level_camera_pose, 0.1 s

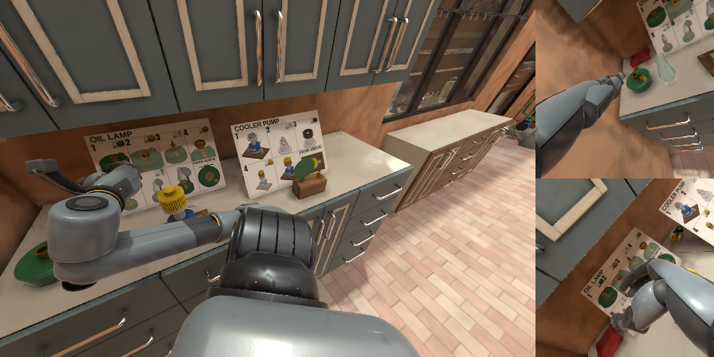R -389 256 344, -89 22 41, 44 14 89, 41, tips 17 18 124, 26 75 125, 6 75 125, -13 40 66. L -424 312 32, -4 100 3, 75 5 -66, 29, tips 58 -103 74, 34 -145 95, 6 -153 101, -22 -144 97. Base. Head -83 38. Camera 535, 0 61 79, 100 0 0
R403564336411522541544514589041t500500500i500500500m500500500r500500500 L394578258496600503575505434029t500500500i500500500m500500500r500500500 B500500500 E500500

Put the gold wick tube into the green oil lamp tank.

R408565340418529549555515582041i500499500m500501500r500501499 L394578258497600503575504434029i500501501r500500499
